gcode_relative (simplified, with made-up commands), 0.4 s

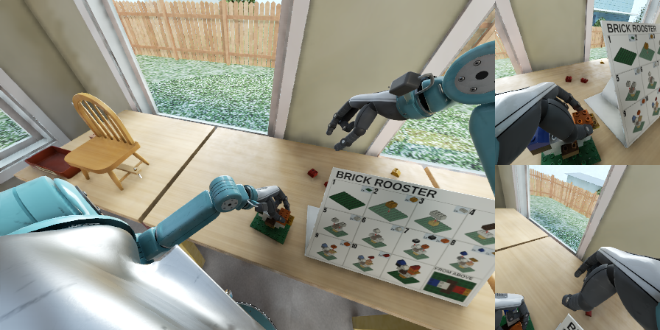R 540 66 346, -21 31 -93, 82 57 0, 27, tips 15 18 125, 16 75 126, 6 43 74. L 425 104 104, 6 -64 -77, -99 -14 4, 15, tips 19 -25 125, 21 -65 126, 7 -45 63. Base. Head 36 46. Camera 155 47 585, 56 41 -72, 59 -81 0

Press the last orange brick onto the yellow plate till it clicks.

T1 G91 G1 X0.0 Y0.0 Z0.0 A0.0 B0.0 C0.0 S26.4
T2 G91 G1 X-0.2 Y0.7 Z-0.5 A0.0 B0.0 C0.0 S0.5
T2 M100 (index) 0.5 1.1 -0.4
